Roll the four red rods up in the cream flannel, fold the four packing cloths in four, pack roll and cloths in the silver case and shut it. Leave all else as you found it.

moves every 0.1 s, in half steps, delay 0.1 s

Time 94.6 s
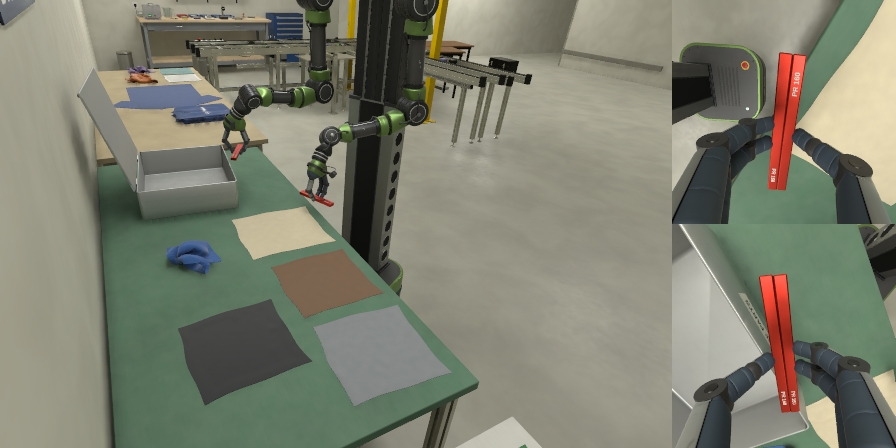C530 R400659666501600500600499500018t500482645i512517646m488517646e484606721 L486684616500600500440500420018t500517645i512482646m488482646e577606655

B505509491
B505509491
B505509491
B504508492
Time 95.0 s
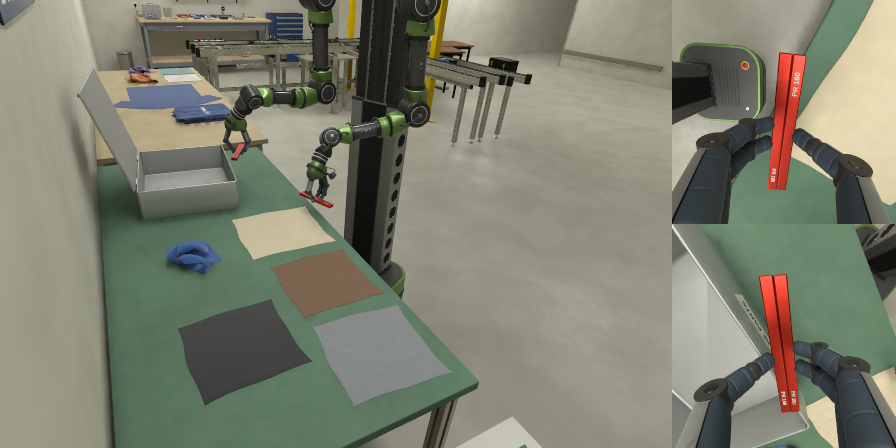C530 R401659666501600500600499497018t500482645i512517646m488517646e486606719 L486684613500600500437500422018t500517645i512482646m488482646e577606650

B504507492
B504507493
B503506494
B502504496
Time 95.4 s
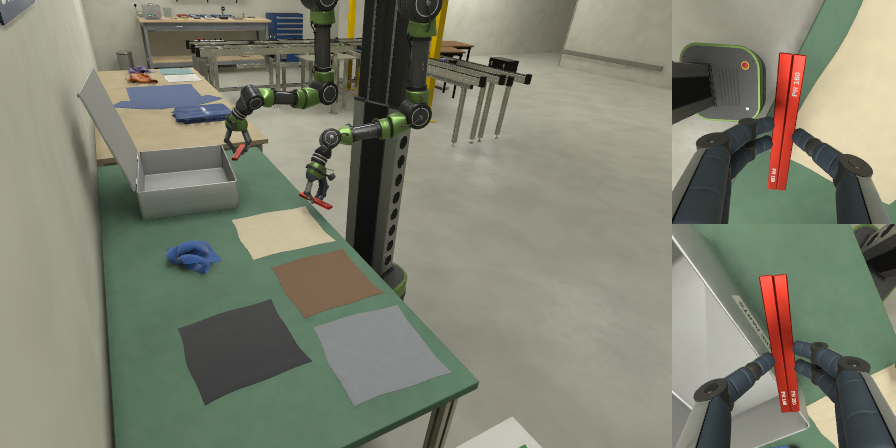C530 R402659665501600500600499495018t500482645i512517646m488517646e488606717 L486684611500600500436500423018t500517645i512482646m488482646e578606646

Rt500517493 B501503497
hold
B501501499
B501501499
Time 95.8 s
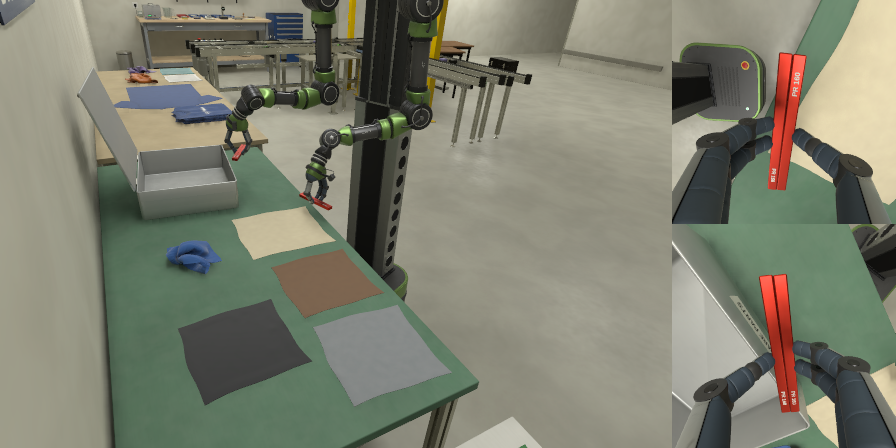C530 R402659665501600500600499494018t500482645i512517646m488517646e489606716 L486684610500600500435500424018t500517645i512482646m488482646e578606645

B501502498
B502504496
B503505495
B503506494
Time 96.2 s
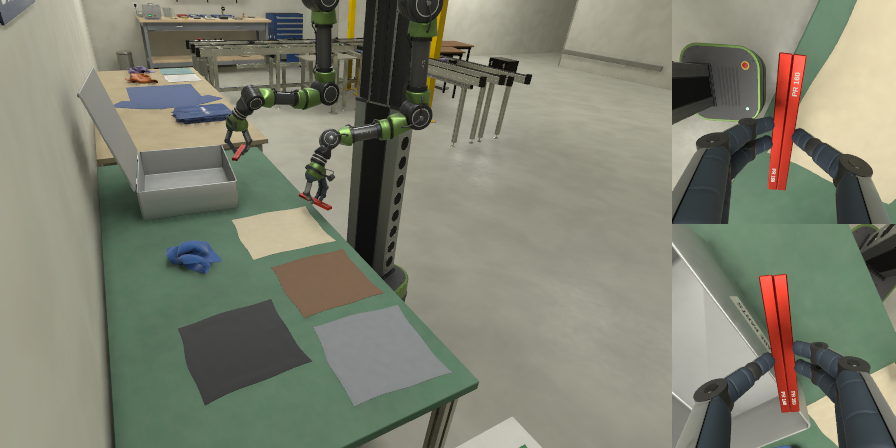C530 R402659666501600500600499493018t500482645i512517646m488517646e490606715 L485684609500600500434500425018t500517645i512482646m488482646e578606643

B503507493
B504508492
B505508492
B505509491
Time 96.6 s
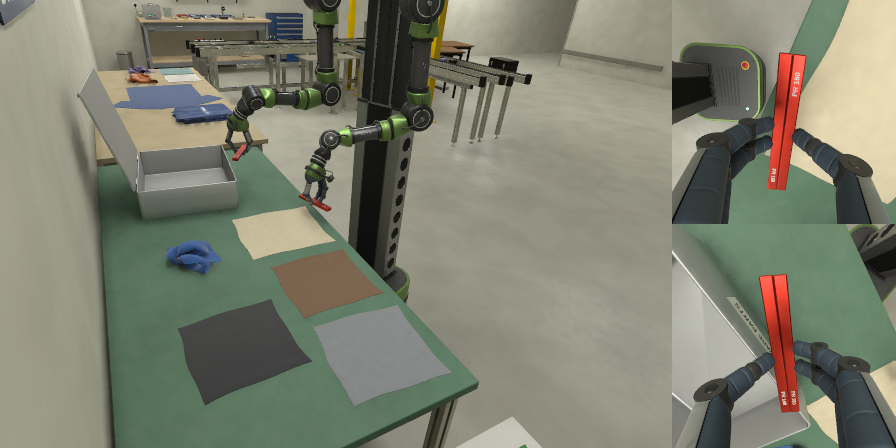C530 R403659665501600500600499491018t500482645i512517646m488517646e492606713 L485684607500600500433500426018t500517645i512482646m488482646e578606638

B504509491
B504509491
B505509491
B505509491
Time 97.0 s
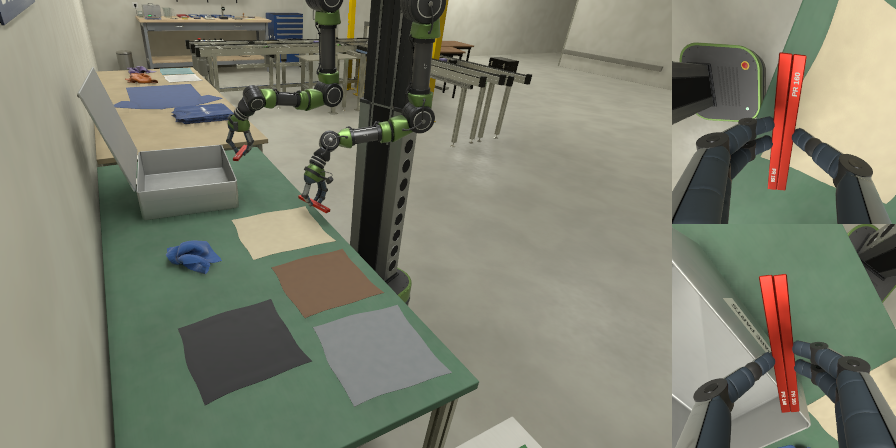C530 R404659665501600500599499489018t500482645i512517646m488517646e494606710 L485684605500600500431500428018t500517645i512482646m488482646e579606633

B504508492
B503507493
B503506494
B503505495
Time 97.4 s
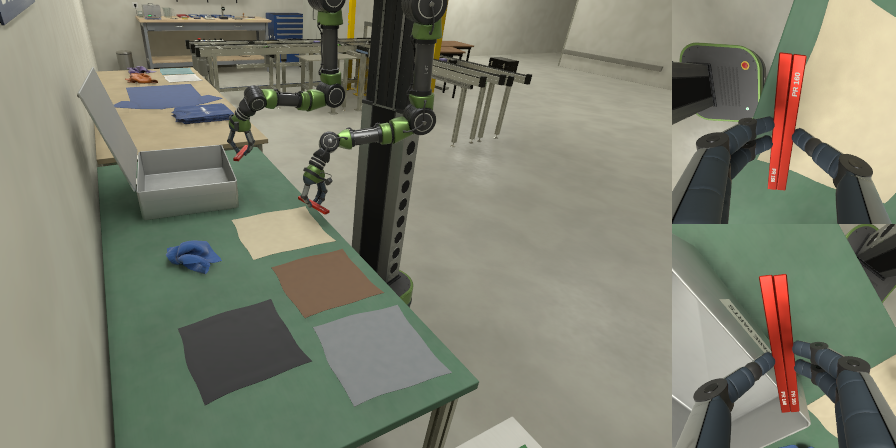C530 R405659664501600500599499486018t500482645i512517646m488517646e496606708 L484684602500600501429500430018t500517645i512482646m488482646e579606629

B502504496
B501502497
hold
B501501499
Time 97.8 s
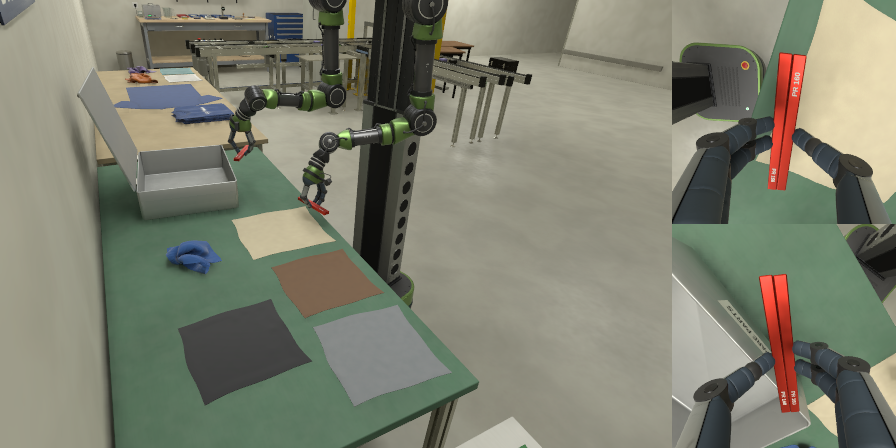C530 R406659664501600500599499485018t500482645i512517646m488517646e497606707 L484684601500600501428500430018t500517645i512482646m488482646e579606628

B501502499
B502503497
B502504496
B503506494
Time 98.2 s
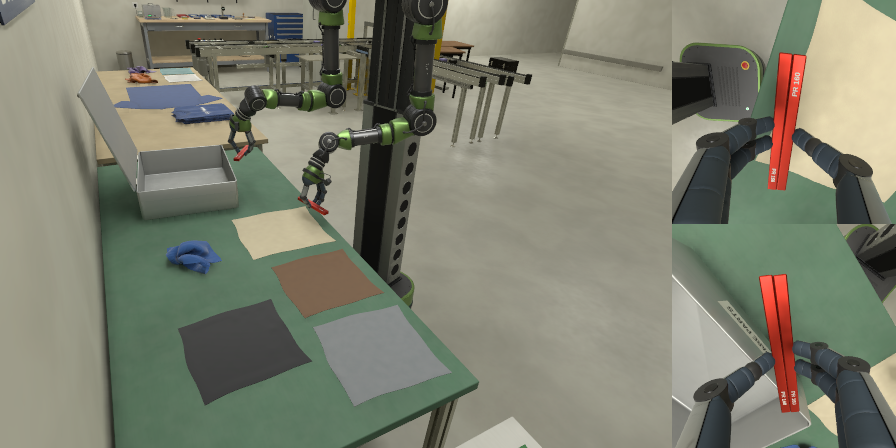C530 R406659664501600500599499484018t500482645i512517646m488517646e497606706 L483684601500600500428500431018t500517645i512482646m488482646e579606626

B503507493
B504507492
B504508492
B505509492
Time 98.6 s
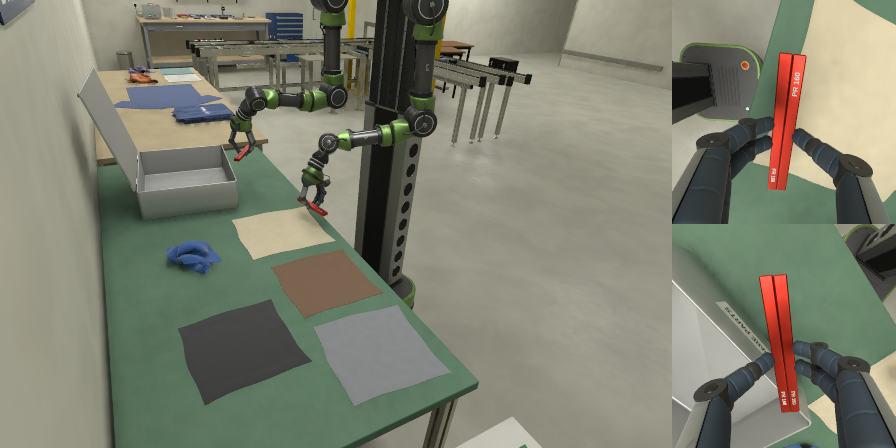C530 R407659664501600500598499482018t500482645i512517646m488517646e499606703 L483684599500600500426500432018t500517645i512482646m488482646e579606622

B505509491
B505509491
B504509491
B504509491
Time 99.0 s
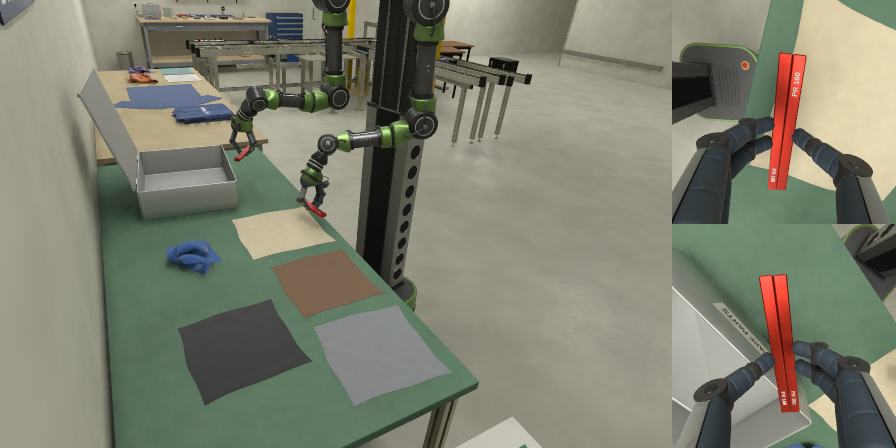C530 R408659663501600500598499480018t500482645i512517646m488517646e501606700 L482684596500600500425500434018t500517645i512482646m488482646e579606617

B504508492
B504507493
B504506494
B503505494
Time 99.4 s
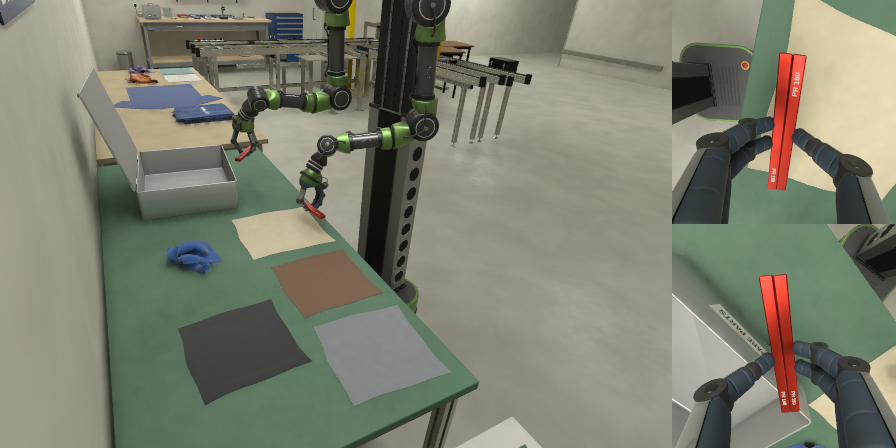C530 R409659663500600500597499477018t500482645i512517646m488517646e503606698 L482684594500600500423500436018t500517645i512482646m488482646e578606612

B502504496
B501503497
hold
hold
